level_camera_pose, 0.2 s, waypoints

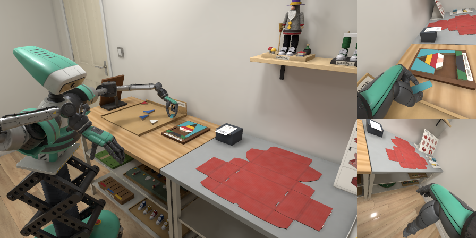R -286 499 826, 0 100 0, 100 0 -8, 96, tips 15 -12 123, 21 106 124, 4 106 125, -13 107 122, -28 104 102. L -66 660 1619, -6 92 -40, -99 -1 10, 9, tips 15 -29 124, 15 -62 125, 7 -45 62, -10 -43 56, -22 -42 51. Base. Camera 725, -1 39 92, 100 3 0
R428625457500600500600500492096t500500500i500500500m500500500r500500500l500500500 L484665655494592460401499510009t500500500i500500500m500500500r500500500l500500500 B500500500

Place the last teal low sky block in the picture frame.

R428625456 L485666643483592464408499540000t501489497i501510497r500501500
